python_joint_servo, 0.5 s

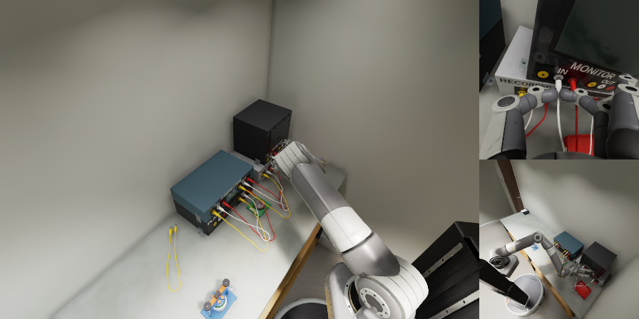R joints 48 70 -45 95 122 76 -82, 317 -739 136, 62 -65 -44, -55 -76 35, 0, tips 0 -14 157, 30 111 168, 0 10 160, -30 107 170. Torso joints 822. Base. Camera 379 271 1017, 10 -74 -67, -99 -13 -1
arm.servo_j([0.841, 1.214, -0.789, 1.655, 2.130, 1.322, -1.433])
arm.gripper.move(0.000)
arm.move_thumb(0.000, -0.014, 0.157)
arm.move_index(0.030, 0.111, 0.168)
arm.move_middle(0.000, 0.010, 0.160)
arm.move_ring(-0.030, 0.107, 0.170)
torso.move(0.822)
base.move(0.000, 0.000, 0.000)

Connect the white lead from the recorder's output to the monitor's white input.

arm.servo_j([0.831, 1.226, -0.778, 1.614, 2.153, 1.281, -1.403])
arm.move_thumb(0.000, -0.003, 0.152)
arm.move_index(0.030, 0.114, 0.165)
arm.move_middle(0.000, -0.009, 0.149)
arm.move_ring(-0.030, 0.108, 0.169)
